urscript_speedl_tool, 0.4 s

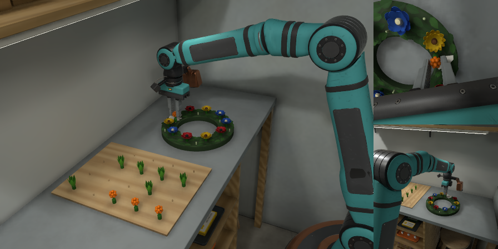R -68 626 1163, 0 100 0, -84 0 55, 21. Camera 692, -2 51 86, 100 4 0

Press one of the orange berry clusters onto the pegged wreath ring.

speedl(in_tool([0.001, -0.001, 0.013, 0.00, 0.00, 0.00]), a=5)
rq_move(254)
